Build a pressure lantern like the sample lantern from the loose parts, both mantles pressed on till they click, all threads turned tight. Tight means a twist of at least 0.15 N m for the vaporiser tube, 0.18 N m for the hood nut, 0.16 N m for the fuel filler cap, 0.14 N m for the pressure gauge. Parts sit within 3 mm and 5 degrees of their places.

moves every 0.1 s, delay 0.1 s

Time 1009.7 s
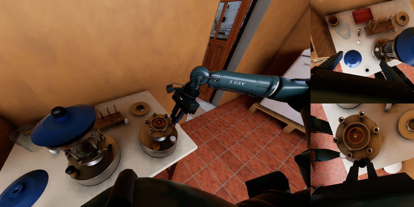C540 R521594326468594488464500593023e607542301 L391553275501591542600500497110e369547196

R500511499
R500511499
R500511499
R501510499
R501506499
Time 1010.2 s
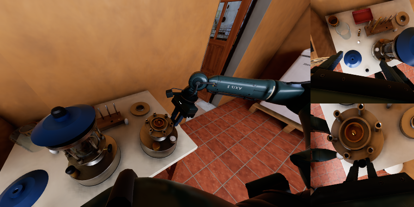C540 R521599326468594488464500593023e607545301 L391553275501591542600500497110e369547196

hold
hold
R500503500499500500510
R500503500499500500508
hold
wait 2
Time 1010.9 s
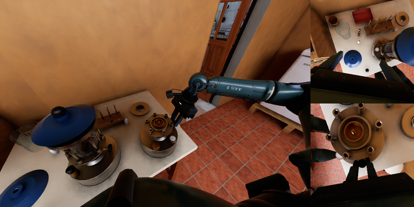C540 R521600326468594487464500593023e607545301 L391553275501590543600500497110e369547197

hold
R500501500
hold
hold
hold
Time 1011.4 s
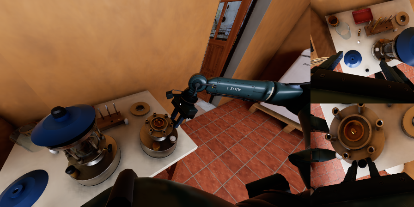C540 R521600326468594487464501593031e607545301 L391553275501591542600500497110e369547196

R500491500 L503500509498500500460
R501482500500501500500 L506501519496500500460
R506475500500505500500 L510502532493500500460
R513472498500511500500 L513501540492500500460
R524473497500519501500 L516501545491500501460
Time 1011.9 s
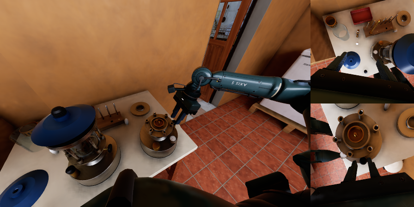C540 R524591325467594490472501596031e610542298 L395553288502594534600499497078e366535209

R532476496500525502500 L516502547490500501460
R536478495500528502500 L516504548490500501464e510464554
R536477495500529502500 L516508548490500500500e515470555
R536475496500529502500 L515515545490500500500e518479553
R536474496500528501500 L513523541490500500500e519488550
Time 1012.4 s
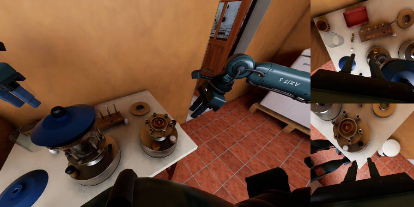C540 R542577323463593509523500597031e624540278 L403556312501599515600500497034e372517238

R537473496500528501500 L512529536491500501500
R537473495500528502500 L510532530492500501500
R538473495500529502500 L508527523494500500500
R537473495501528501500 L505518516496500500500
R536474495501527501500 L502509508
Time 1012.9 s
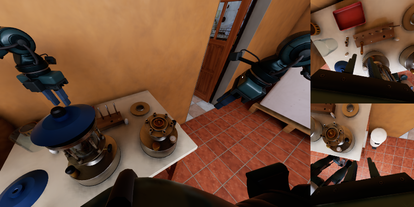C540 R562563321470591528569500572031e631541259 L408570327500600501600500497033e381518257

R533476495501525501500
R526481497500519501500 L500500500500500500500
R517488498500513500500e499504496
R509495499500507500500e499504499
hold
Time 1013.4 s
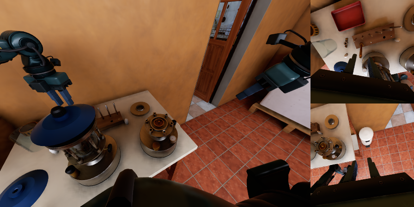C540 R574554319479590537588501547031e632543253 L408570328500600500600500497033e382518258

hold
hold
hold
hold
L497508499
L495517498
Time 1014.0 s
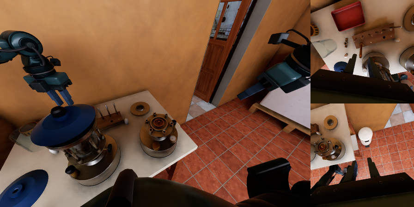C540 R574554319479590537588501547031e631544253 L408571328500600500600500497033e381518258

L496524498
L499525500
L500524500
L500520500
L500512500
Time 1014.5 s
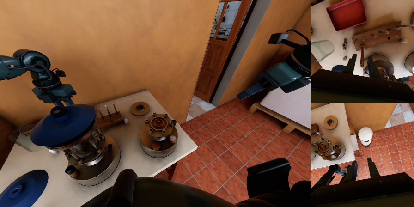C540 R574554319479590537588501547031e632543253 L407584327500600500600500497033e380524258

L500504500
hold
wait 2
L500500500500501500466
hold
L500500500500500500500
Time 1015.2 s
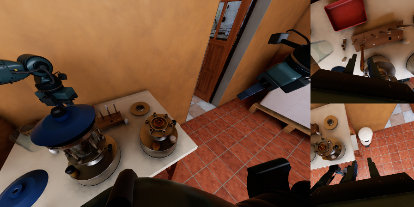C540 R574554319479590537588501547031e632543253 L407585327500600500600500497028e379524258

hold
hold
hold
hold
hold
L500490500
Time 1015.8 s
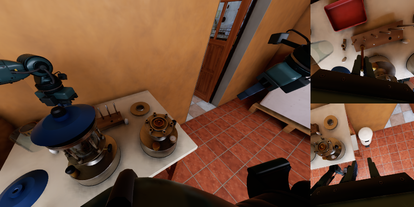C540 R574554319479590537588501547031e632543253 L407585327500600500600500497009e379524258

L502479500e503488499
L510471499
L521470499500499500500
R500500500 L535473498500498500500
L545477497500498500500
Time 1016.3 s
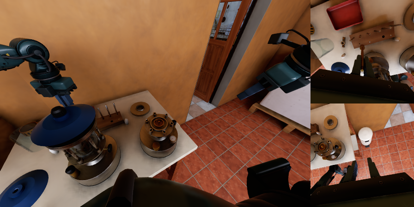C540 R574554319479590537588501547031e632543253 L415572327500600500600500499009e383517260

L551480495500498500500
L552480496
L551482496500498499500e523483516
L552483495499498499500
L552485495500498500500
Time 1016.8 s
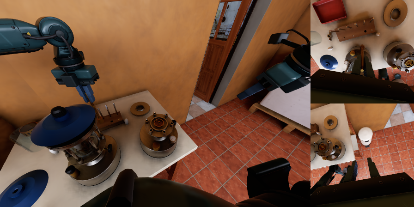C540 R574554319479590537588501547031e632543253 L443562324500600500600500502009e394509268

L553486496500498500500
L553486496500498499500
L552487495500498499500
L552487495500498500500
L553487495500498500500e541487512
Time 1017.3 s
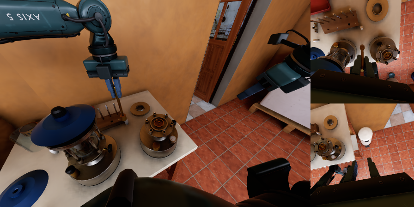C540 R574554319479590537588500547031e632543253 L471555322500600500600500506009e412503277

L554487495500498500500e542487509
L552488496500498499500
L551492496500498499500
L547499496500498500500
L536506496
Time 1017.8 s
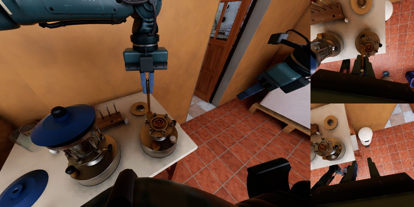C540 R574554319479590537588501547031e632543253 L498550319499600499600501510009e435499282

L523509498500499499500
L510507499
hold
L500500500
hold
hold
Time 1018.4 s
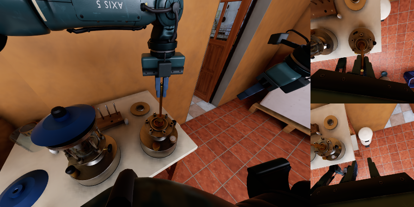C540 R574554319479590537588501547031e632543253 L504553319500600499599500511009e439500283

L498505501
L496510502
L497511502
L499509501
L500506500501500501500
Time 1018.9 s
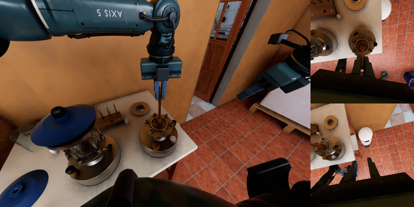C540 R574554319479590537588501547031e632543253 L503557320500600499599500511009e438502284

hold
hold
hold
L500502501
L500505500
hold
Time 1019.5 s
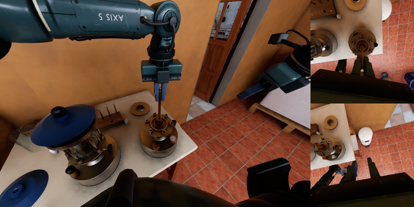C540 R574554319479590537588501547031e632544253 L503558320500600500599500511009e438502284

hold
hold
L500502500500522500500
L501502500500544500500
L501502500500553500500
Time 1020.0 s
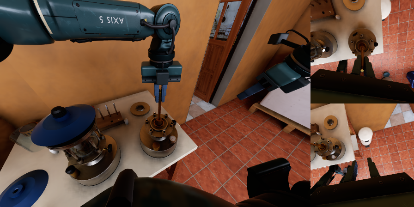C540 R574554319479590537588501547031e632544253 L503559319499600500599501489009e438504285

L501502499500553500500
L501502499500553500500
L501502499500554499500
L501502499500554499500
L501502499500551500500e499508503
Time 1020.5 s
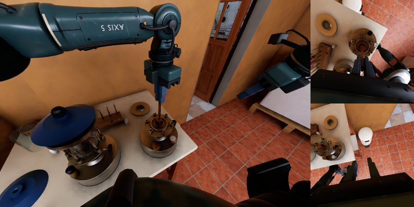C540 R574554319479590537588501547031e632543253 L503559319499600500547501412009e436510288

L501502499500533500500
hold
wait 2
L501499500
L501497500
hold
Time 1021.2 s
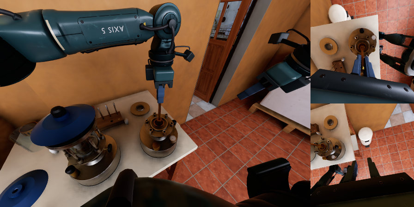C540 R574554319479590537588501547031e632543253 L503558319499600500511500401009e436511288

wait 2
L501498500500522499500
L501500500500544499500
L501500500500553499500
L501500499500553499500
L501500499500552499500
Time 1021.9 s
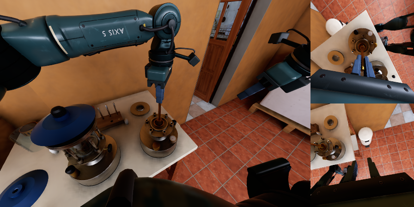C540 R574554319479590537588501547031e632543254 L503558319499600500461500408009e436514290

L501500499500552499500
L501500499500553499500
L501500499500553499500
L501500499500553499500
L501500499500553499500
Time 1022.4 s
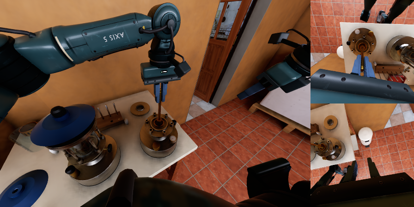C540 R574554319479590537588501547031e632543253 L503558319500600501401500489009e436520292

L501500499500553499500
L501500499500552499500
L501501499500552499500
L501501499500549499500
L501501499500531499500
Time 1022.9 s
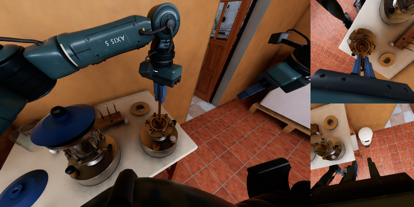C540 R574554319479590537588501547031e632543253 L503558319500600501435499576009e436523293

L501500499500512499500
hold
hold
L501501499499499499514
hold
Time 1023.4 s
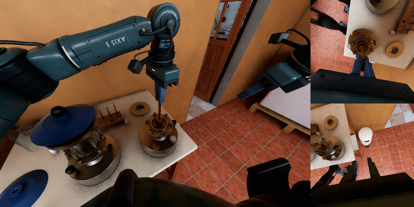C540 R574554319479590537588501547031e632543253 L503558319500600501451499587009e437524293

hold
hold
L499500500500496500500
L499500500500478500500
L500500500500457500500e498492498
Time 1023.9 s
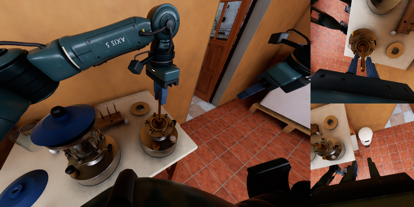C540 R574554319479590537588501547031e632543253 L503559319500600500445500584023e436523293

L500500501500447500500
L500500501500446501500
L500500500499445500500
L500500500500445500500
L499500500500445500500
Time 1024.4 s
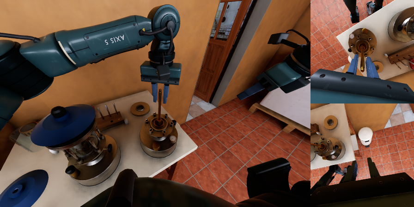C540 R574554319479590537588501547031e631543253 L503559319500600500400500502023e436519292

L500500500500446500500
L500499500499446500500
L500499500499445500500e500489496
L500500500500445500500
L500500500500446500500
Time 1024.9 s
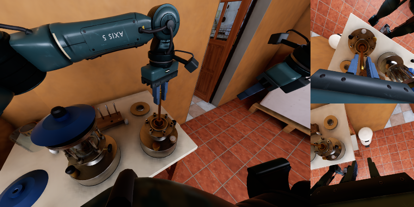C540 R574554319479590537588501547031e632543253 L503559319500600500446500416023e436515290

L500500500500446500500
L500500501500445501500
L500500500500445500500
L500500500500446500500e501487494
L499500500499446500500
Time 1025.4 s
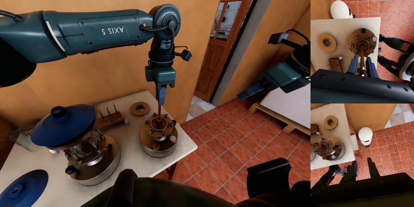C540 R574554319479590537588501547031e631543253 L503559319500600500542500409023e436509288

L500499500500445500500
L501500500500445500500
L500500500500446500500
L500500500500446500500
L500500500500445500500
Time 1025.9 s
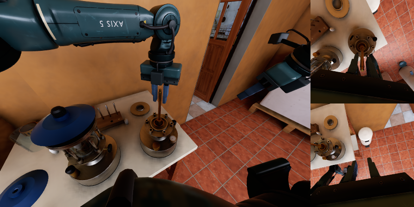C540 R574554319479590537588501547031e632543253 L503559319500600500599500487023e437503285

L500500500500445500500e506485492
L500500500500445500500
L500499500500446500500
L500500500499446500500
L500500500499445500500
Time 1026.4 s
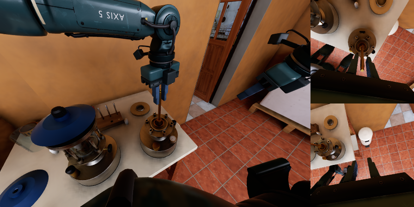C540 R574554319479590537588501547031e632543253 L503559319500600500563500578023e440496280

L500500500500446500500
L500499500500446500500
L500500500500450500500
L500500501500468500500
L500500500500488500500
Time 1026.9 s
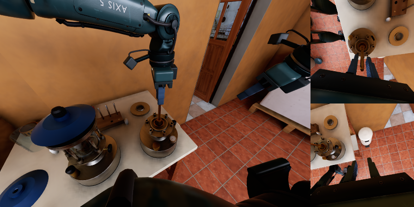C540 R574554319479590537588501547031e632543253 L503559319500600500474500596023e445491276

hold
hold
L500500500500500500477
hold
hold
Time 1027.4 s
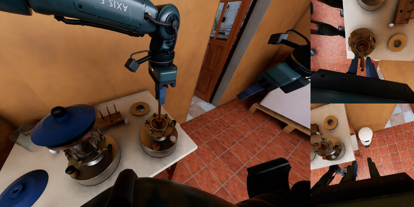C540 R574554319479590537588501547031e632543253 L503559319500600500469500595012e445490276

hold
hold
hold
L500500500500504500500
L500500500500523500500
L500500500500543500500
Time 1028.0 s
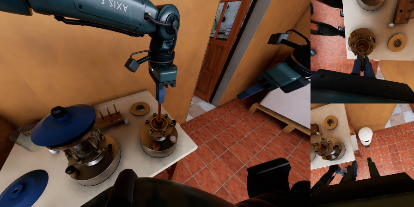C540 R574554319479590537588501547031e631544253 L503559319500600500475500597009e444491277

L500500500500552500500
L500500500500554500500
L500500500500554500500
L500500500500555500500e494511507
L500500500500555500500
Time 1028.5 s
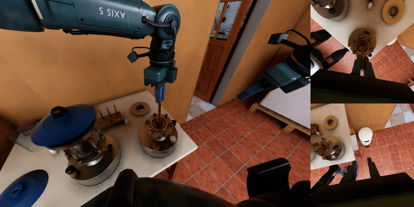C540 R574554319479590537588501547031e632544253 L503559319500600500565500576009e440498282

L500500500500554500500
L500500500500554500500
L500500500500555500500
L500500500500555499500
L500500500500555499500
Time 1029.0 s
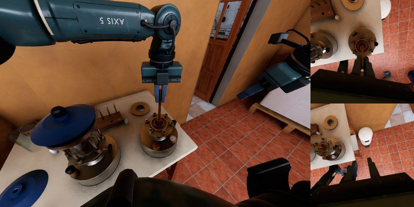C540 R574554319479590537588501547031e632543253 L503559319499600500599501484009e437505286

L500501500500555500500
L500501500500555500500
L500501500500555499500
L500501500500554499500
L501501500500554500500
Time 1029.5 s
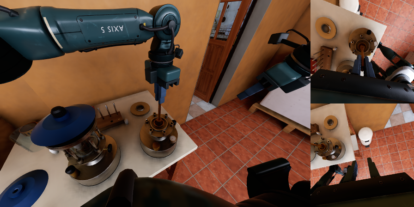C540 R574554319479590537588501547031e632543253 L503559319499600500539500408009e436512289

L501501500500555499500e499507503
L500501500500555499500
L501501499500555499500
L501501499500554499500
L501501499500555499500
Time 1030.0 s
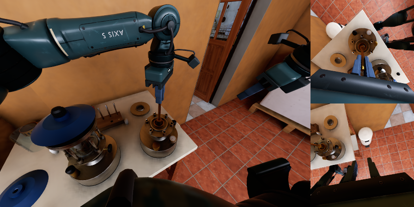C540 R574554319479590537588501547031e632543253 L503559319500600501443500418009e436516290

L501501499500555499500
L501501499500555499500
L501501499500555499500
L500501499500555499500
L500501499500554499500
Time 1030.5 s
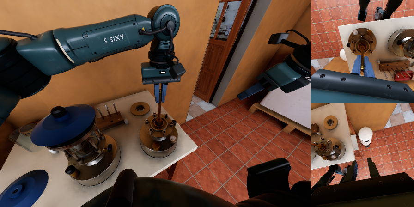C540 R574554319479590537588501547031e632543253 L503559319500600501400500505009e436521292

L500501499500555499500
L500501499500555499500
L500501499500551499500
L500501499500533499500
hold
